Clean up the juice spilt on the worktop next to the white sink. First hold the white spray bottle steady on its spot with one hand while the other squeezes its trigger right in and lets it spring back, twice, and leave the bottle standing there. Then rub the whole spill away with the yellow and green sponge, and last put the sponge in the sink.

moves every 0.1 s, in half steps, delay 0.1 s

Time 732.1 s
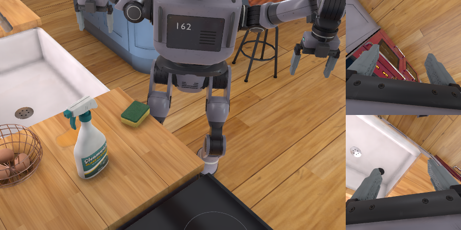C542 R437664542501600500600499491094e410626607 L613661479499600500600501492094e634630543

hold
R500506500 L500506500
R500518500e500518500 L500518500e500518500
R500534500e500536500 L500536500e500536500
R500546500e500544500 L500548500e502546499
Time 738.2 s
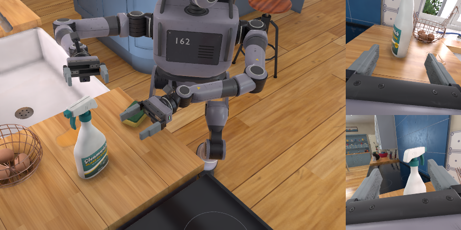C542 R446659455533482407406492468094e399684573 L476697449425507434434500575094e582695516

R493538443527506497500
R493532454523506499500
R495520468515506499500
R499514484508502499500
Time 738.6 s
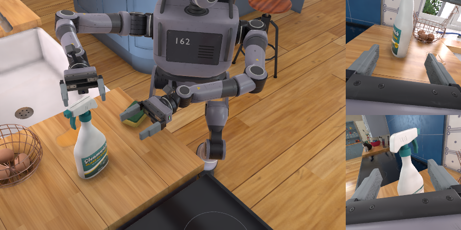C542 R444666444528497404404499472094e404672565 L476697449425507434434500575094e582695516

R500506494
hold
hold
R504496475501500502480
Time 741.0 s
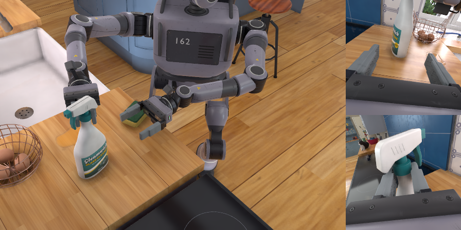C542 R449665422528500404404499472032e421667546 L476697449425507434434500575094e582695516

R522494522500514500500e492488513
R525494525499518498500e495486510
R527494525499518498500e498490507
R525494523499516498500
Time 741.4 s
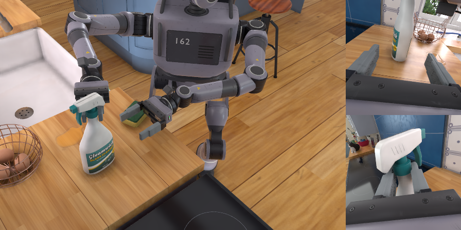C542 R454665426515501401401499485032e420665549 L476697449425507434434500575094e582695516

R517496520500512500500
R513498513500508500540
R506500506499504498540
R505500503499502498540
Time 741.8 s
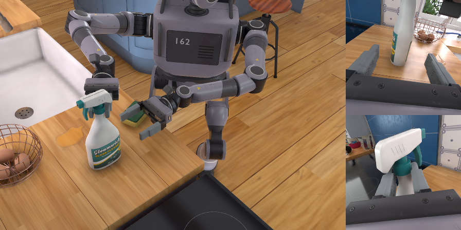C542 R457665430506501400400499494033e420663549 L476697449425507434434500575094e582695516

R500504500500500500533
hold
hold
hold
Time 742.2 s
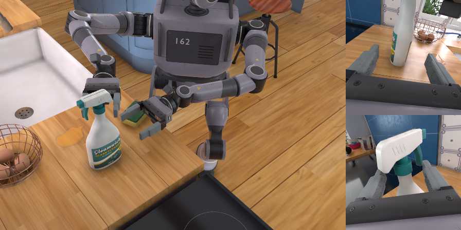C542 R457665430506500400400500494080e420664549 L476697449425507434434500575094e582695516

hold
hold
hold
R498500501500490500500 L490500489500500500493
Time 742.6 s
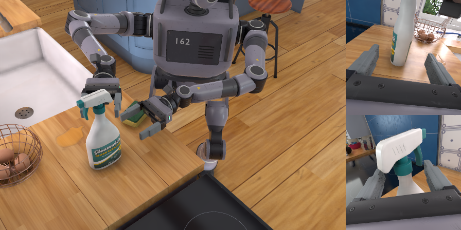C542 R457665430506500400400500494080e420664549 L476697449425507434434500575094e582695516

R496500501500478500504 L480500477502500499486
R490500501500472500500 L476502472
R490500501500466500507 L476502472500500500479
R491500503500464500500 L480502477
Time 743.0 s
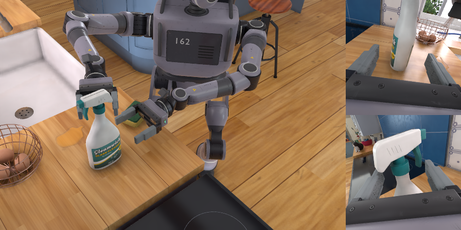C542 R456665430523500403403500477087e417665551 L472697444425507434434500575085e576693517

R489500504499462498500 L479500482500500500493
R491500503499462498500 L482500483
R491500503500464500505 L482500485500500500496
R491498505500464500500 L485502486
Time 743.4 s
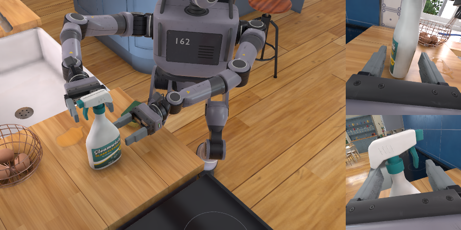C542 R453665431549500413413500451092e416668551 L468698440425507434434500575062e567691520

R494500502500468500500 L488500489
R510500486500478500500 L494500494
R528500469500488500500
R533500466 L500498500
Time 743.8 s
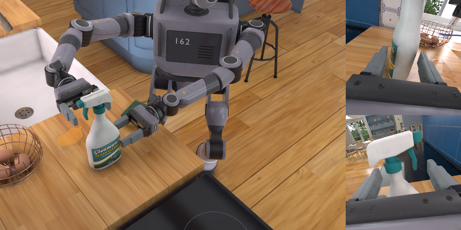C542 R454665429565500424424500435092e421670545 L466697438425507434434500575062e560690523

R523500473
R510500486 L498500501
hold
R500500500
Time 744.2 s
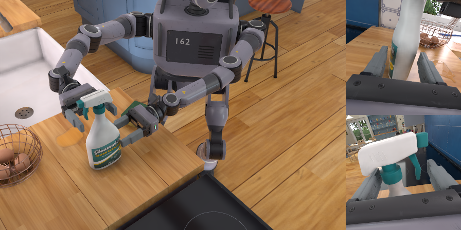C542 R458665425566500425425500434092e430672538 L466697438425507434434500575062e560690523

hold
R500498500500500500497 L500500500500500500497
R501500502500500500496 L500500500500500500496
R503500503
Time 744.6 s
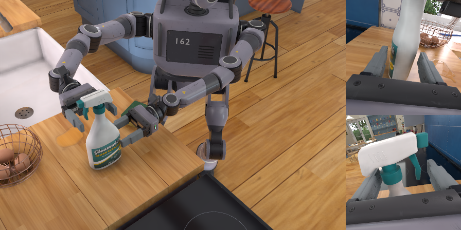C542 R458665425566500425425500434092e430672538 L466697438425507434434500575062e560690523

hold
L502500499500500500497
R500500500500500500497
L500500500500500500497
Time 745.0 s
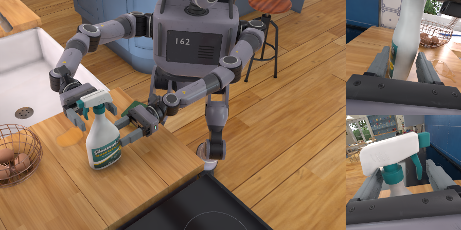C542 R458665425566500425425500434085e429672539 L466697438425507434434500575055e560690523

R500500500500500500497
L500500500500500500497
R500500500500500500497 L500500500
L500500500500500500497
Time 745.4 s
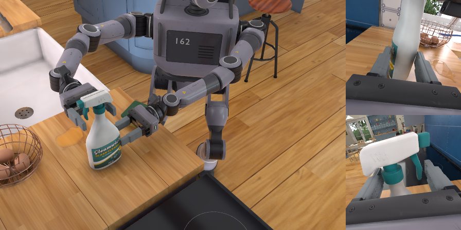C542 R458665425566500424424500434079e429672539 L466697438425507434434500575049e560690523

R500500500500500500497
L500500500500500500497
R500500500500500500497
L500500500500500500497
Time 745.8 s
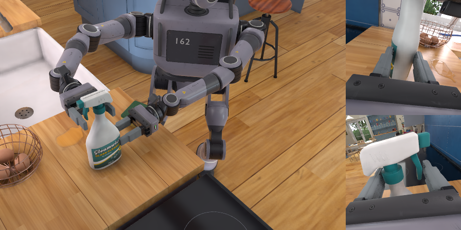C542 R458665425566500425425500434073e429672539 L466697438425507434434500575043e560690523

hold
hold
hold
hold
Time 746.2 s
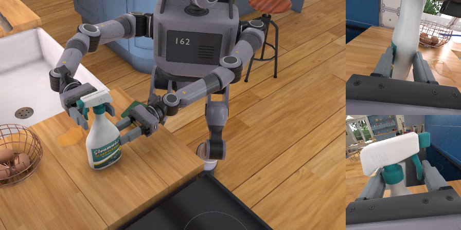C542 R458665425566500425425500434073e429672539 L466697438425507434434500575042e560690523

R500500500500500500489
hold
hold
hold
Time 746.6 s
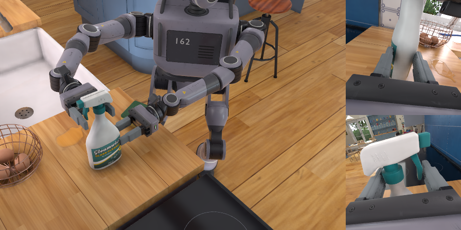C542 R458665425566500425425500434068e429672539 L466697438425507434434500575042e560690523

hold
hold
R500500500500500500493 L499500498500500500497
L499500498500500500496
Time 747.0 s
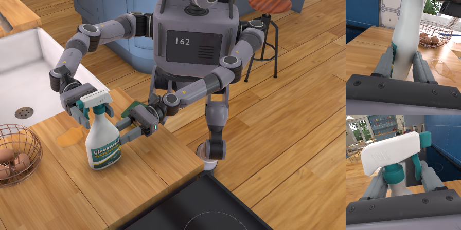C542 R459665425566500425425500434059e429672539 L466697438425507434434500575040e560690523

R500500500500500500496
hold
hold
hold
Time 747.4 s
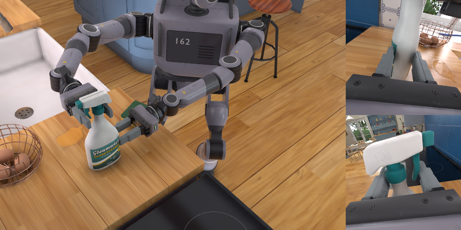C542 R459665425566500425425500434058e429672539 L466697438425507434434500575038e560690523

hold
R501500502500500500490
R501500502500500500490
R503500501 L500500500500500500497
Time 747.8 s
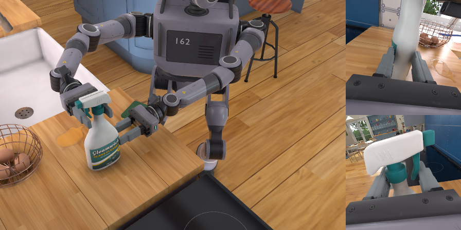C542 R459665426566500425425501434055e429672539 L466697438425507434434500575037e560690523

hold
hold
R501500502499500503504 L500500500500500500496
hold
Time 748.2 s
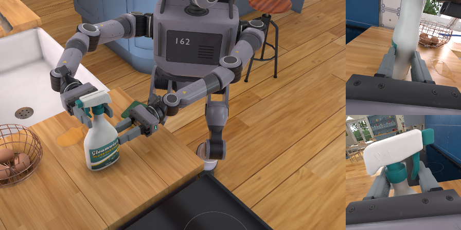C542 R459665426566500424424501434054e429671539 L466697438425507434434500575034e560690523

L497500499500500500497
hold
L500500500500500500497
L500502500
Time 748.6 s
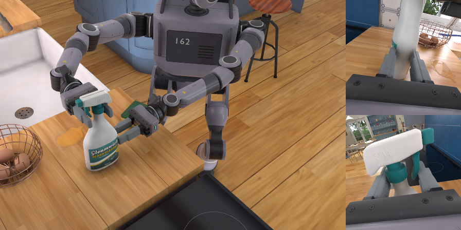C542 R459665426565500424424501435054e428671539 L466697438425507434434500575029e560690523

L500502500500500500497
hold
L497502499500500500497
hold
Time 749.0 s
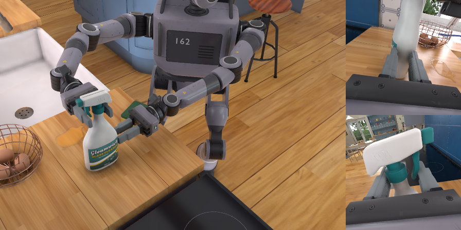C542 R459665426566501424424501434054e428671539 L466697438425506435434500575023e560690523

L498500501502500499497
hold
L500500500500500500497
hold
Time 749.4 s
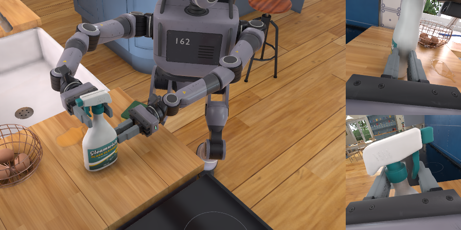C542 R459665426566501424424501434054e428671539 L466697438425507434434500575019e560690523

L497500499500500500497
hold
R500500500500500500500 L500500500500500500497
hold
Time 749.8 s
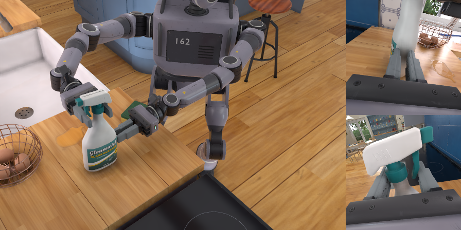C542 R459665426566500424424501434053e428671539 L466697438425507434434500575013e560690523

L500500500500500500497
hold
L500500500500500500497
hold
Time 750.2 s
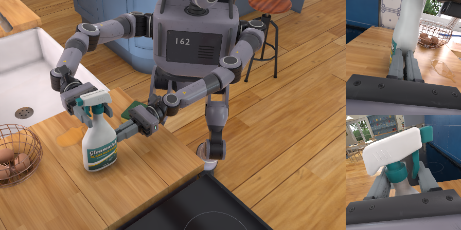C542 R459665426565500424424501435053e428671539 L466697438425507434434500575003e560690523

R500500500500500500490 L498500501500500500540
L498500501500500500540
L500500500500500500540
L500500500500500500540
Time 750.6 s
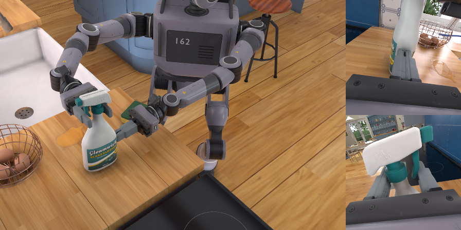C542 R459665426565500424424501435053e428671539 L466697438425507434434500575003e560690523

L500500500500500500540
R500500500499500503500 L500500500500500500531
hold
hold
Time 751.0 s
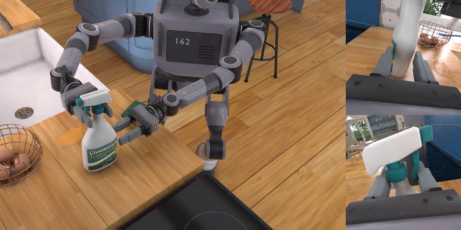C542 R459665426566501424424502434053e428671539 L466697438425507434434500575043e560690523

hold
hold
hold
hold
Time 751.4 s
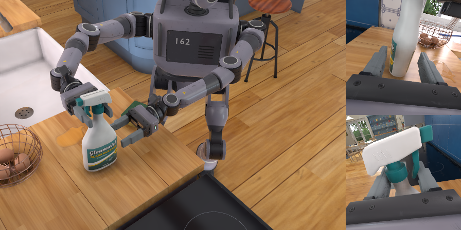C542 R459665426566501425425502434053e428671539 L466697438425507434434500575064e560690523

hold
hold
R500498500
R500496500
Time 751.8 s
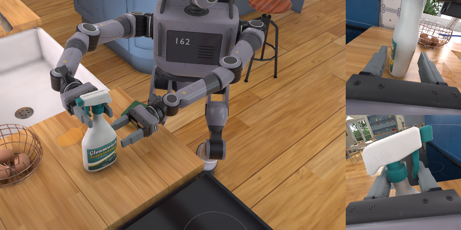C542 R459665426566501425425502434053e428671539 L466697438425507434434500575064e560690523

R500494500
R501494502500500500500
R502494506501500497500
R504494507503500495500
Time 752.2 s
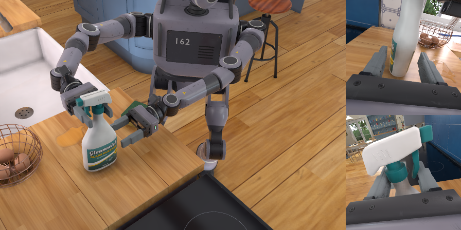C542 R459665426566501424424502434053e428671539 L466697438425507434434500575064e560690523

R506494506503500495500
R506494506504500494500
R506496504
R504496505501500497500
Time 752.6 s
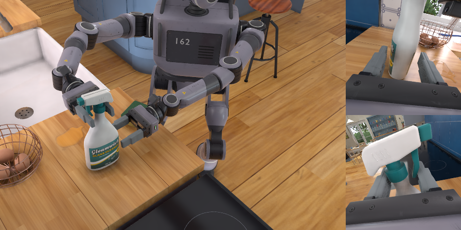C542 R460665427566501424425507435052e427670541 L466697438425507434434500575064e560690523

R501496504501500497500
hold
hold
hold
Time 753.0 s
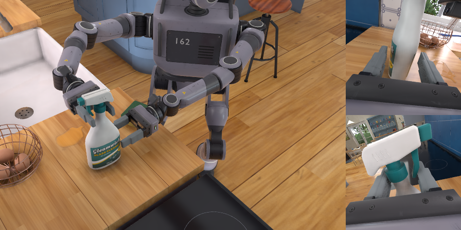C542 R460665427566501425425508435052e426670541 L466697438425507434434500575064e560690523

R501494502
R503492501
R503494501501498497500
R501496504503498497500
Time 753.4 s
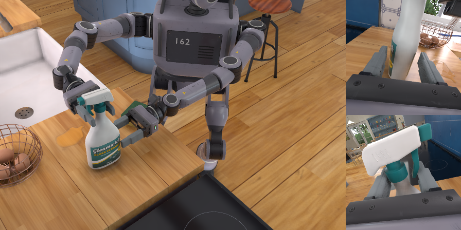C542 R461665427566501425425509435052e426670541 L466697438425507434434500575064e560690523

R501498504503498497500
R501496504503498497500
hold
hold
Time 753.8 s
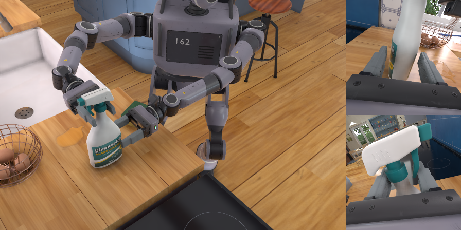C542 R461665428567501426426512434052e427670541 L466697438425507434434500575064e560690523

hold
R500498500 L501500502500500500492
R500502500
R501502502
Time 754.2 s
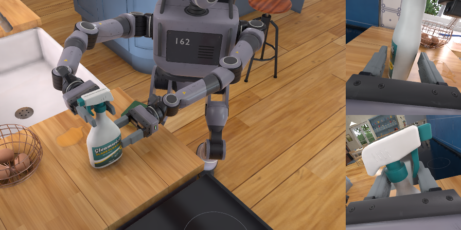C542 R461665427567501426426512434052e427670541 L466697438425507434434499575064e560690523

R501502502
hold
hold
hold
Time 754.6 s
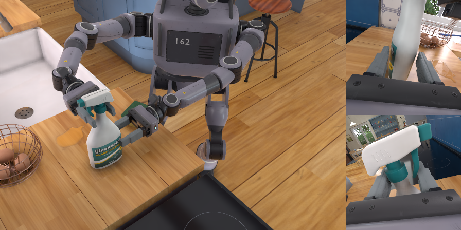C542 R461666427567501426426512434052e426671541 L466697438425507434434500575056e560690523

L500498500500500500497
L500498500500500500496
hold
hold
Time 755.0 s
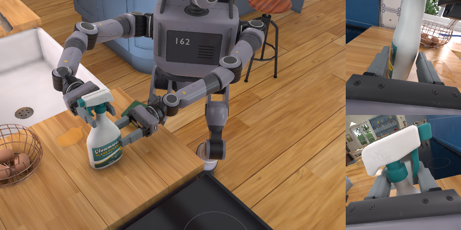C542 R461666427567501426426512434052e426671541 L466697438425507434434499575055e560690523

L501500502500500500497
hold
L500500500500500500497
hold
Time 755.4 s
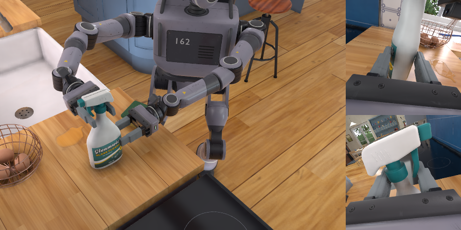C542 R461666427567501426426513434052e426671541 L466697438425507434434499575046e560690523

L500498500500500500497
hold
R501500502
hold
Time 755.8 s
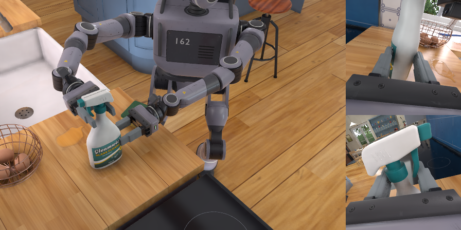C542 R461666427567501426426513434052e427671541 L466697438425507434434500575045e560690523

hold
R500500500500498500509
hold
R500500500498500501510
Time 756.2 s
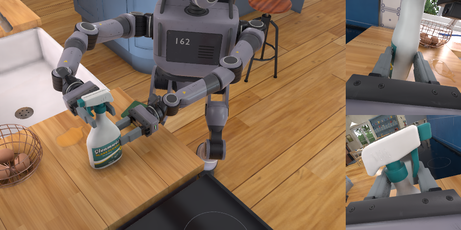C542 R461666427567501426427513433052e427671540 L466697438425507434434500575045e560690523

R501500502498500501503
R498500501
hold
R500500500500500500494
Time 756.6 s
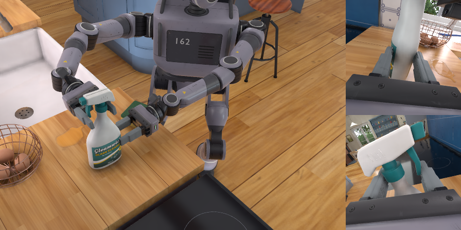C542 R460666427567501426427513433059e427671540 L466697438425507434434500575044e560690523

L500500500500500500497
R499500498
hold
R500500500500500500504
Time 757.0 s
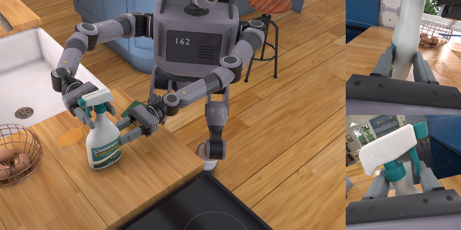C542 R460666427567501426426513433058e427671540 L466697438425507434434500575043e560690523

R500500500
R500500500
hold
R499500498500500500503
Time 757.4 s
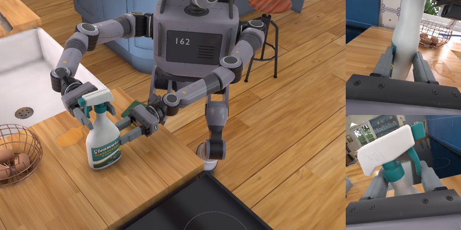C542 R460666427567501426426513434063e427671540 L466697438425507434434500575043e560690523

hold
hold
hold
R500502500
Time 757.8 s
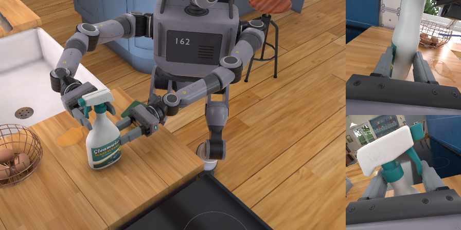C542 R459666427567501426426513434066e428672539 L466697438425507434434500575042e560690523

hold
hold
hold
R503500501
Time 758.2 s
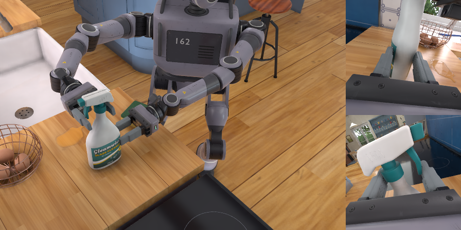C542 R459666427567501426426513434066e428672539 L466697438425507434434500575042e560690523

R505500503500500500496
hold
hold
R503500501
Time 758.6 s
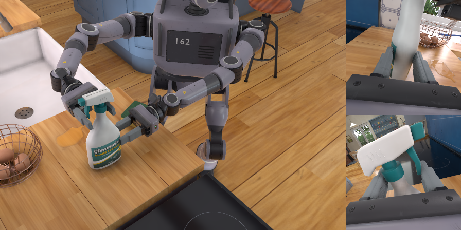C542 R460666427567501426426513434063e427672540 L466697438425507434434499575042e560690523

hold
R503500503
R503500503500498500495
R505500503
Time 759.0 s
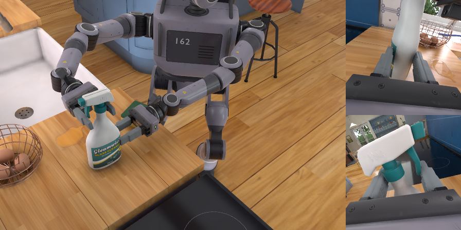C542 R460666427567501426426513434059e427671540 L466697438425507434434500575042e560690523

hold
hold
hold
R503498503
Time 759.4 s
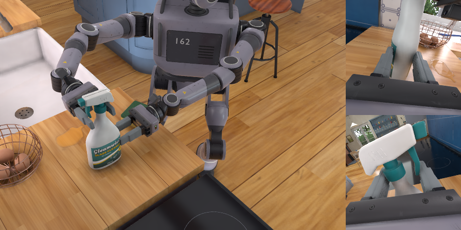C542 R460666427567501426427513433059e427672540 L466697438425507434434500575042e561690523

hold
hold
R500500500 L500500500
hold
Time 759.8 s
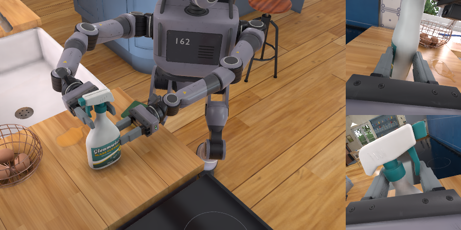C542 R460666427567501426427513433059e427671540 L466697438425507434434500575042e561690523

hold
hold
L500500500500500500497
L500500500500500500496
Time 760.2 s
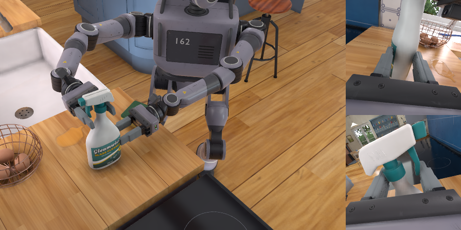C542 R460666427567501426427513433059e427671540 L466697438425507434434500575042e561690522

L500500500500500500508
hold
R503500501500500500495 L499500498500500500508
R503500503
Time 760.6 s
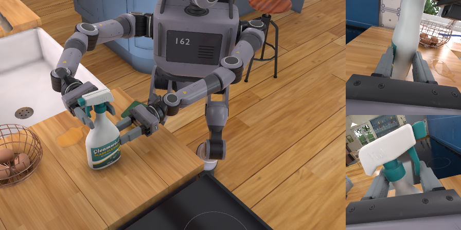C542 R460666427567501426427513433059e427671540 L466697439425507434434500575040e561690522

hold
hold
R503500501
hold
